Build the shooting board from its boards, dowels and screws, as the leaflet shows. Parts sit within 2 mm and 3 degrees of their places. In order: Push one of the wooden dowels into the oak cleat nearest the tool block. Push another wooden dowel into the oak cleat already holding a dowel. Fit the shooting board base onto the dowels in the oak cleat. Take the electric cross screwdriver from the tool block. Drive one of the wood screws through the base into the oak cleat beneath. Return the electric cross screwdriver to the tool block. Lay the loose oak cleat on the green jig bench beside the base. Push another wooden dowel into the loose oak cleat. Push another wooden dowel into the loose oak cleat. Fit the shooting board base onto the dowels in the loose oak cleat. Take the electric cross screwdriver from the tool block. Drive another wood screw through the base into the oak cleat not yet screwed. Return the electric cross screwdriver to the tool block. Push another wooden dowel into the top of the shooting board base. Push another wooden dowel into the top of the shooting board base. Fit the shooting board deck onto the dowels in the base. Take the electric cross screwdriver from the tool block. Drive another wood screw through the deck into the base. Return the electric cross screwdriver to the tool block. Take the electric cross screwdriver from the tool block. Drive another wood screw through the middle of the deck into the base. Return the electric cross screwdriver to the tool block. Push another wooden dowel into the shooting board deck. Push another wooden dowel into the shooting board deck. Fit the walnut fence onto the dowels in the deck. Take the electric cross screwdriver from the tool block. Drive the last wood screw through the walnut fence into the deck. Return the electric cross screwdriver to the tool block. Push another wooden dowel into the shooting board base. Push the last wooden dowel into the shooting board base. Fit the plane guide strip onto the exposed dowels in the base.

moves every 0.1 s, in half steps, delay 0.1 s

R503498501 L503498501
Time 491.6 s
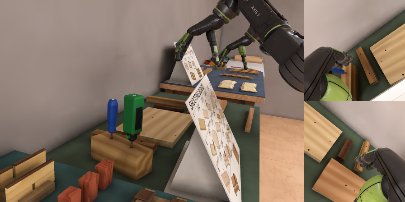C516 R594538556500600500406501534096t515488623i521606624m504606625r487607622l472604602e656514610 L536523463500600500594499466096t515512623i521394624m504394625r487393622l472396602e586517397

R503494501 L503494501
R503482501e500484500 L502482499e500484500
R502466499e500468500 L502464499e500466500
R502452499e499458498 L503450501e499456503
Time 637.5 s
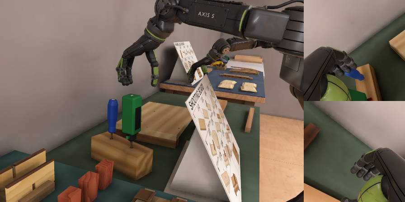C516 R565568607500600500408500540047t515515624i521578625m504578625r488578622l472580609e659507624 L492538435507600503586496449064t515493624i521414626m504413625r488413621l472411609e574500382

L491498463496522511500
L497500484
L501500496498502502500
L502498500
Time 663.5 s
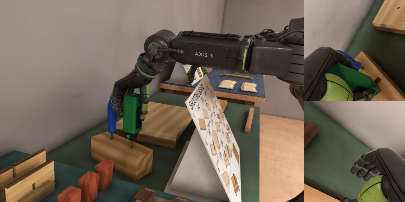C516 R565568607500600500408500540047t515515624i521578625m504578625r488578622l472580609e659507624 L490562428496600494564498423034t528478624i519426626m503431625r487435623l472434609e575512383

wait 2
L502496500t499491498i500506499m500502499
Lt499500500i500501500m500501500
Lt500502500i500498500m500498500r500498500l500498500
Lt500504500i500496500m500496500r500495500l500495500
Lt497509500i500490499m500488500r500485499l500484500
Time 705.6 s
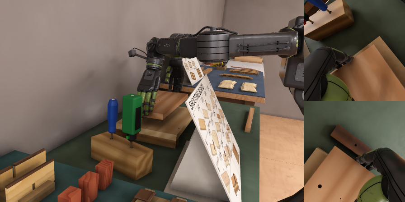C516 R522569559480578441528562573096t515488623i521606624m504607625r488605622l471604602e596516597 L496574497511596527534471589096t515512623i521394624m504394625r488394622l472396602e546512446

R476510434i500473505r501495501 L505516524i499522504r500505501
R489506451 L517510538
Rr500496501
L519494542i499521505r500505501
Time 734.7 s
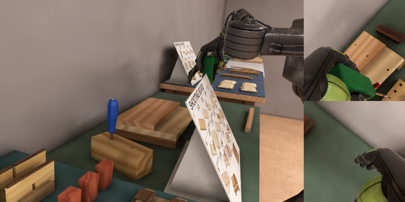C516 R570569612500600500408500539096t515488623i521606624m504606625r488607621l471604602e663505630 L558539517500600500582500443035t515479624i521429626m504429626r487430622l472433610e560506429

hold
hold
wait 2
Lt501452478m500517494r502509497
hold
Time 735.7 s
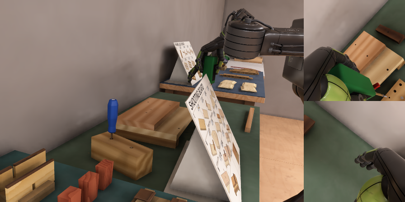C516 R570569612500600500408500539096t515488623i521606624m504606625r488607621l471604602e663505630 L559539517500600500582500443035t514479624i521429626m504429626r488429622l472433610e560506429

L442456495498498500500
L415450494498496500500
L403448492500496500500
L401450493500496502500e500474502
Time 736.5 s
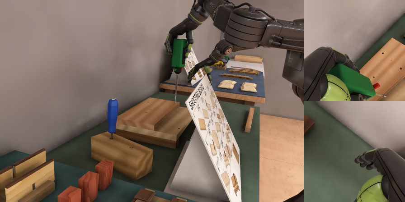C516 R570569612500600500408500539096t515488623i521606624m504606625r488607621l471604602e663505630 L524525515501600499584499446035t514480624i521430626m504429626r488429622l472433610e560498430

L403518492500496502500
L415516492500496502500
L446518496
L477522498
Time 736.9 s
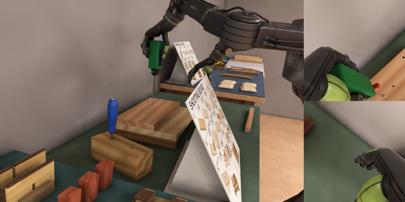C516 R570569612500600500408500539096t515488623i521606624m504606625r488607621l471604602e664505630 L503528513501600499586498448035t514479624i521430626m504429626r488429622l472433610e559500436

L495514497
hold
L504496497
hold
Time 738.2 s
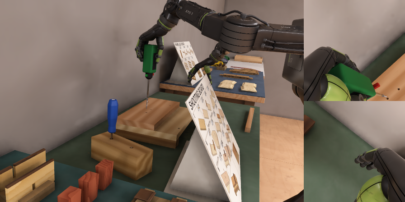C516 R570569612500600500408500539096t515488623i521606624m504606625r488607621l471604602e664505630 L499532513500600499586499449035t515480624i522430626m505429625r488430621l472433610e559502437

hold
L501498496502500500500
L500500492502500498500
L500502490502500498500
L498502490
L500504492502500500500
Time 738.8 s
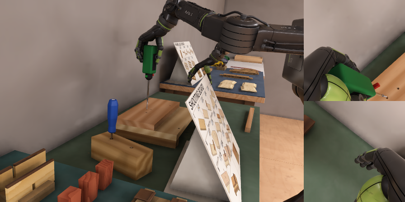C516 R570569612500600500408500539096t515488623i521606624m504606625r488607621l471604602e664505630 L499533512501600500586499449035t515480624i522430626m505429625r488430621l472433610e559503436

L501506494
L501508496
L502508498t505451478r501508498
L504506497e500500500
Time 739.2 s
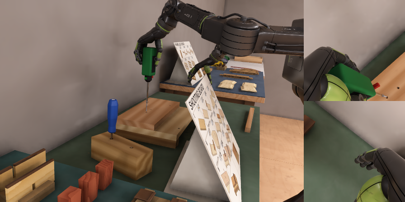C516 R570569612500600500408500539096t515488623i521606624m504606625r488607621l471604602e664505630 L498535512502600500586499449035t515480624i522430626m505429625r488430621l472433610e559505435

L504506497e500498500
L504504497
L501506496
L501508496
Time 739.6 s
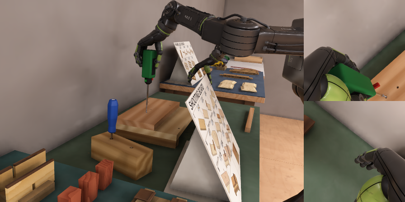C516 R570569612500600500408500539096t515488623i521606624m504606625r488607621l471604602e664505630 L499537512502600500586499449035t515480624i522430626m505429625r488430621l472433610e559505435

L501506496
L504506497
L504506497
L504506497
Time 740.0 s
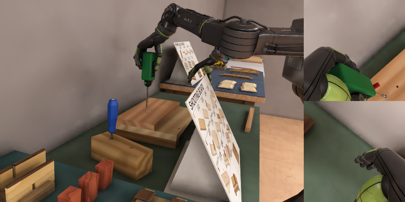C516 R570569612500600500408500539096t515488623i521606624m504606625r488607621l471604602e664505630 L499539511502600500586499449035t515480624i522430626m505429625r488430621l472433610e559506435

L502506498
L502506498
L502506498
L502496498
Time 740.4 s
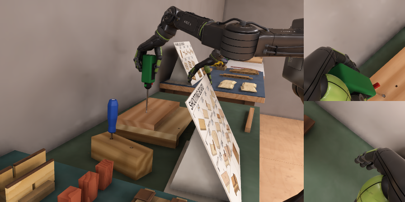C516 R570569612500600500408500539096t515488623i521606624m504606625r488607621l471604602e664505630 L499542511501600500586499449035t515480624i522430626m505429625r488430621l472433610e559507434

hold
L502496498
hold
hold
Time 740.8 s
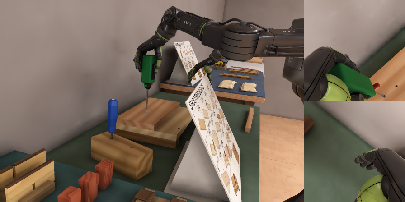C516 R570569612500600500408500539096t515488623i521606624m504606625r488607621l471604602e663505630 L499542511502600500586499449035t515480624i522430626m505429625r488430621l472433610e559507435

hold
Lt506451478r500508498
hold
L503500495
L503508495500498498500
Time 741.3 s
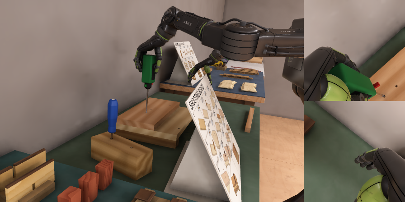C516 R570569612500600500408500539096t515488623i521606624m504606625r488607621l471604602e664505630 L499542511502600500586499449035t517480624i522429626m505430625r487431621l472433610e559507435

L503514495
L503520495
L503524495
L503528493497500496500t501451478m500515495
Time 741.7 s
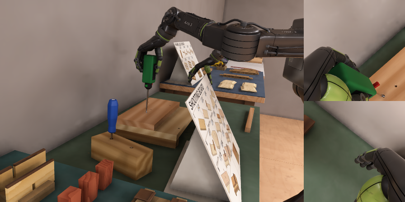C516 R570568612500600500408500539096t515488623i521606624m504606625r488607621l471604602e663505630 L499542511501600501586499449035t520480624i521429626m505431624r488433621l472433610e559508434

L501530494
L501530494t501450476i499529490m499514496
L503530493
L503532493
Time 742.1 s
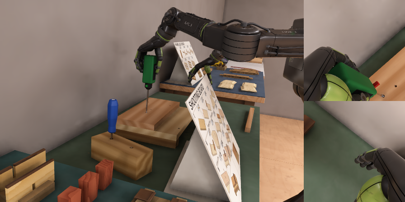C516 R570569612500600500408500539096t515488623i521606624m504606625r488607621l471604602e663505630 L499542512502600501586499449035t521479624i521429626m504431624r487433620l472433610e559508435

hold
L503532493
L503534493
hold
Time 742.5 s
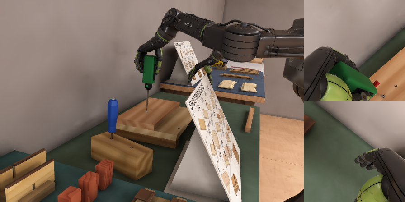C516 R570569612500600500408500539096t515488623i521606624m504606625r488607621l471604602e663505630 L499543512501600501586499450034t523479624i521428626m504431624r488434620l472433610e559508435

L505534493
hold
L502534491
L502536491
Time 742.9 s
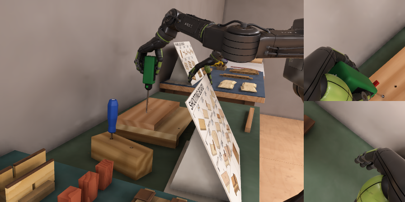C516 R570568612500600500408500539096t515488623i521606624m504606625r488607621l471604602e663505630 L499543512501600501586500450034t524479624i521428626m503431624r488435620l472433610e559508435

hold
L505536493
L503536493
L503536493
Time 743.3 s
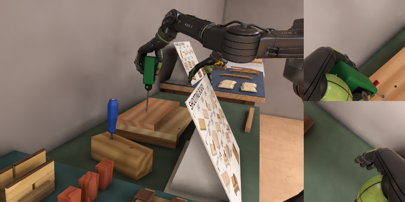C516 R570568612500600500408500539096t515488623i521606624m504606625r488607621l471604602e663505630 L499544512501600501586500450034t525478624i520428626m503432624r488435620l472433610e559509434

L502538491
L504538491497502494500
L504538491
L503538493
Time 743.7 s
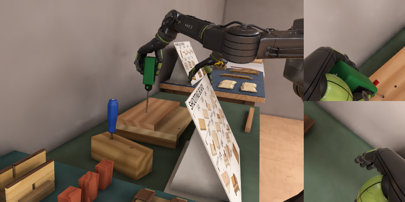C516 R570568612500600500408500539096t515488623i521606624m504606625r488607621l471604602e663505630 L499544511501600501586500450033t526478624i520428626m503432624r488436620l472433610e559509434

L503538493
L505540493
Lt496452477r500503500
L504540491
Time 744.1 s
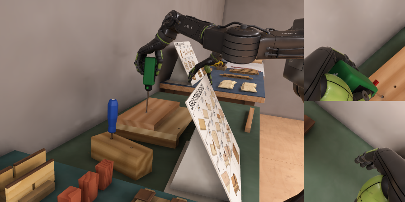C516 R570568612500600500408500539096t515488623i521606624m504606625r488607621l471604602e663505630 L499545512501600501586500450033t527478624i520428626m503432624r488437620l472433610e559509434

L502540491
L502540491r500503500
L504542491
hold
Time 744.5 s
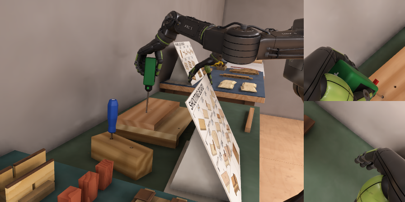C516 R570568612500600500408500539096t515488623i521606624m504606625r488607621l471604602e663505630 L499545512501600502586500450032t530477623i520428626m503433624r488439620l472433610e559510434

L504542491t493453478r501503500
hold
Lr500501500
Lm501510497r499497501
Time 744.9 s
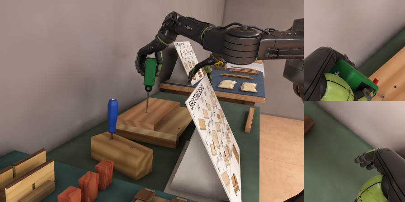C516 R570568612500600500408500539096t515488623i521606624m504606625r488607621l471604602e663505630 L499545512500600502587501450031t532477623i519427626m503434623r488441620l472433610e559510434

hold
hold
Li501531489r500501500
hold
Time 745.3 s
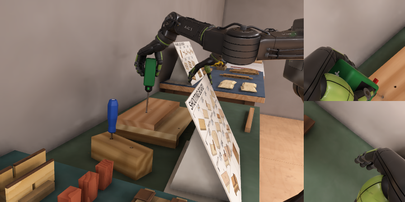C516 R570568612500600500408500539096t515488623i521606624m504606625r488607621l471604602e663505630 L499546512500600502587500450031t533476623i519427626m504434624r487438621l472433610e559510434

hold
Lr500498500
hold
hold
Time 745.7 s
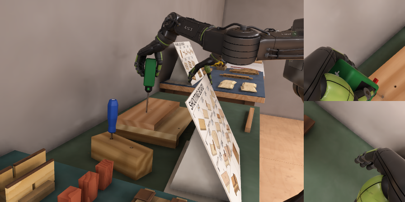C516 R570568612500600500408500539096t515488623i521606624m504606625r488607621l471604602e663505630 L499546512500600501587500450030t533476623i519427625m504434624r487437621l472433610e559510434

Lr501504499
hold
hold
Lr500498501
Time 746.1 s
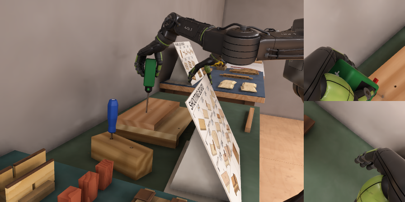C516 R570568612500600500408500539096t515488623i521606624m504606625r488607621l471604602e663505630 L499546511501600501587500450030t533476623i519427625m504434624r488440620l472433610e559510434

hold
hold
hold
hold
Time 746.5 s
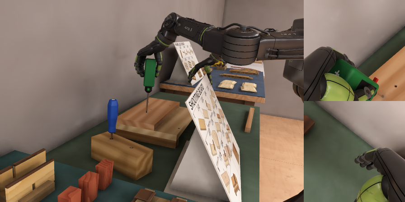C516 R570568612500600500408500539096t515488623i521606624m504606625r488607621l471604602e663505630 L498546511500600501587500451030t535475623i519426625m504434624r488438621l472433610e559510434

hold
L507530495
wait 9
L505510495t488459481i501530490r500499500
L504490491497504494500t487465487i501526493m501507498
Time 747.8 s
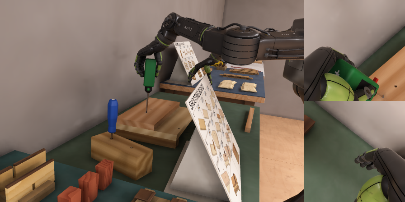C516 R570569612500600500408500539096t515488623i521606624m504606625r488607621l471604602e663505630 L498546511501600501587500451030t534475623i519426625m504434624r488438621l472433610e559510434

L497468466499506496500t487472491i501522495m501506499
L493450434502508500500t489475493i502520496m501506498
L491456404502510500500t494477493i501518496r500504499
L492478387500512500500t497478494i501515497m500507497
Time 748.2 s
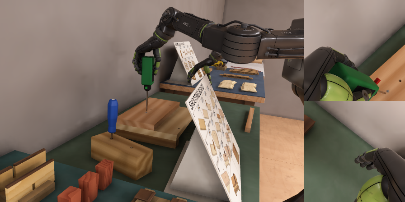C516 R569569612500600500408500539096t515488623i521606624m504606625r488607621l471604602e664505630 L497540502502600500585499447034t525478624i520427626m504430626r488434622l472433610e561508425

L491494381500512498500t499479494i500514497e524504424
L488496384500510498500t500480495i500513497m500506498r500503499e527502430
L486494385500510500500t500480495r500502499e525498438
L488496386500512500500t499481495m500505498
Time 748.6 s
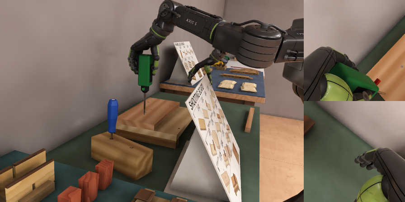C516 R570568612500600500408500539096t515488623i521606624m504606625r488607621l471604602e664505630 L495539480502600500581498441035t527478624i520427626m504431625r487436622l472433610e565508413

L490494384500510498500t499482496i500512498
L490494384500510498500
L490494384500510500500
L490496384500510500500t498482496
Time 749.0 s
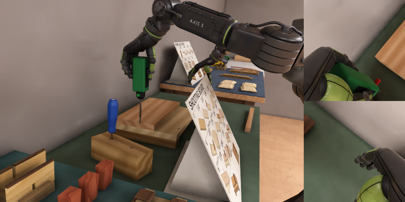C516 R570568612500600500408500539096t515488623i521606624m504606625r488607621l471604602e664505630 L492539452503600500575498434035t527479624i520427626m503431625r487436622l472433610e572509399

L490496394500510500500i500511498
L491498410498508500500m500504499
L495506442498506500500
L501514471e500500498
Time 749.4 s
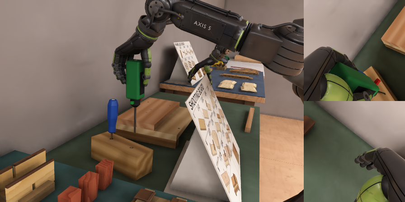C516 R570568612500600500408500539096t515488623i521606624m504606625r488607621l471604602e664505630 L489539431503600500571498429035t527479624i519427626m503431625r487436622l472433610e574509396

L502512489e502498498
hold
hold
hold
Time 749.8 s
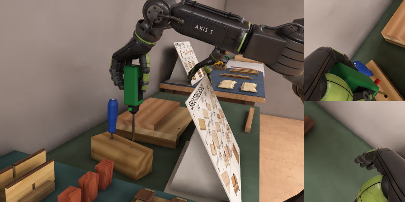C516 R570569612500600500408500539096t515488623i521606624m504606625r488607621l471604602e664505630 L489541429503600499570497428035t527478624i519427626m503431625r487436622l472433610e574509396

hold
hold
L503496504
hold
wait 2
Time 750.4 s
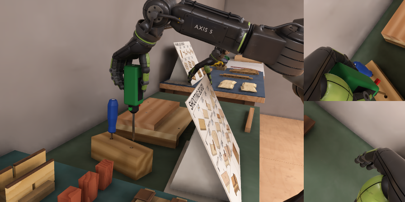C516 R570569612500600500408500539096t515488623i521606624m504606625r488607621l471604602e664505630 L489541429503600499570497429035t527478624i519427626m503431625r487436622l472433610e574509396

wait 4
Lt498483496m500505498r499500500
hold
hold
hold
Lr501502499
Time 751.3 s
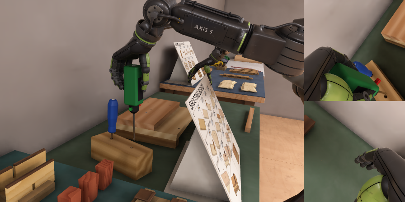C516 R570569612500600500408500539096t515488623i521606624m504606625r488607621l471604602e664505630 L489542429503600499570497429035t527478624i519427626m503431625r486436622l472433610e574509396

hold
L504496499500502500500
L504500497498504502500
L506504497497506505500
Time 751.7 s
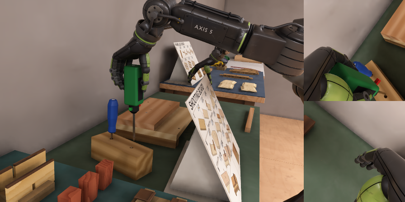C516 R570569612500600500408500539096t515488623i521606624m504606625r488607621l471604602e664505630 L489542429503600499569497428034t527478624i519427626m503431625r487436621l472433610e574509396

L507510495497510507500
L507512495497510507500
L506514497497506505500
L504514499
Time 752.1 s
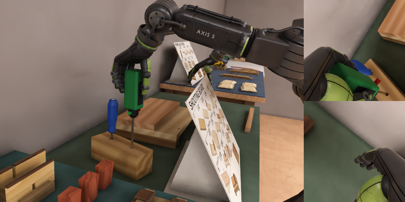C516 R570569612500600500408500539096t515488623i521606624m504606625r488607621l471604602e664505630 L490545428499600497565498424034t527478624i519427626m503431625r487436621l472433610e576510394

L502512502
L502506500i500512498r500501500
L502500500
hold
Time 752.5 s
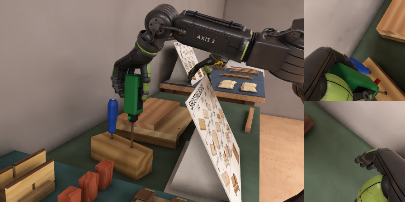C516 R570569612500600500408500539096t515488623i521606624m504606625r488607621l471604602e664505630 L490548428498600496564498424034t527478624i519427626m503431625r487436622l472433610e576512394

L502496502
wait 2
L504504499
L504514499m501505498r500500501
L502526500500500502500
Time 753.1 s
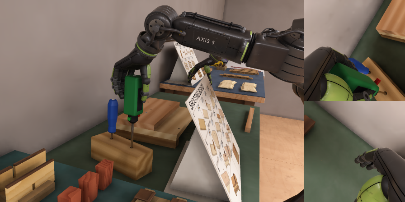C516 R570569612500600500408500539096t515488623i521606624m504606625r488607621l471604602e664505630 L490549428498600496564498424034t527478624i519427626m503431625r487436622l472433610e576512394

L502542500
L501560496
L501574494t488484497i502514497m501503500r501500499
L499538496
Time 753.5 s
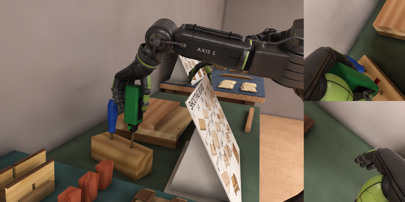C516 R570569612500600500408500539096t515488623i521606624m504606625r488607621l471604602e663505630 L490559428498600496564499424035t526479624i519427626m503431625r487435623l472433610e577517394

L504516497
L506502499t498482496i500511498r500505498
hold
Lt501481496m500505498r500505499
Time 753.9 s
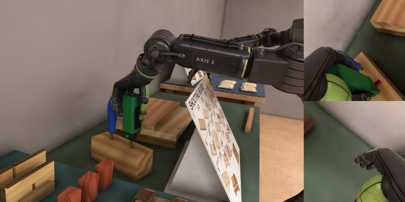C516 R570568612500600500408500539096t515488623i521606624m504606625r488607621l471604602e664505630 L490562428498600496564499423036t522480625i520428626m504430625r487434622l472433610e577518394

hold
Lt501481496r501503499
hold
L504492499
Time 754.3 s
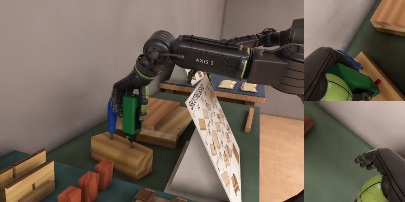C516 R570569612500600500408500539096t515488623i521606624m504606625r488607621l471604602e664505630 L490562428498600496564499423035t525479624i520427626m504431625r488435622l472433610e577518394

hold
hold
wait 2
Lt500490498i500507499m500503499r500501500
Lt500499500i500501500m500501500r500501500
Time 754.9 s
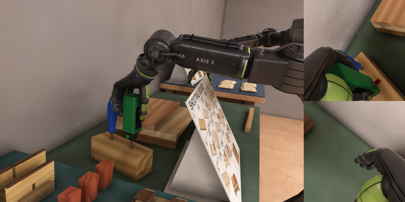C516 R570569612500600500408500539096t515488623i521606624m504606625r488607621l471604602e664505630 L490562428498600496564499423035t525479624i520427626m504431625r488435622l472433610e577518394

Lt500502500i500498500m500498500r500498500l500498500
Lt499504500i500496500m500496500r500495500l500495500
Lt497508500i500491500m500489500r500488500l500486500
Lt494511500i500488499m500486500r500482500l500483500
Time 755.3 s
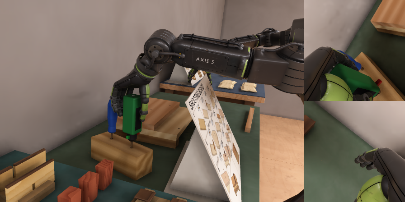C516 R570569612500600500408500539096t515488623i521606624m504606625r488607621l471604602e664505630 L490561428497600496564499423042t526483625i520424626m504428625r488431622l472430610e577518394

Lt492508500i501492499r500486500l501487500
Lt493504500r500491499
Ll500497499
L502498500t498500500
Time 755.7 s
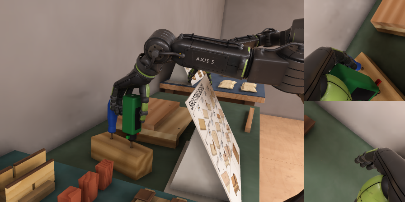C516 R570569612500600500408500539096t515488623i521606624m504606625r488607621l471604602e663505630 L490561428498600496564499423063t517492625i521414625m504415625r488415622l473414610e577518394

hold
Ll500499500
Lt499500500
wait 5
L502500500
hold
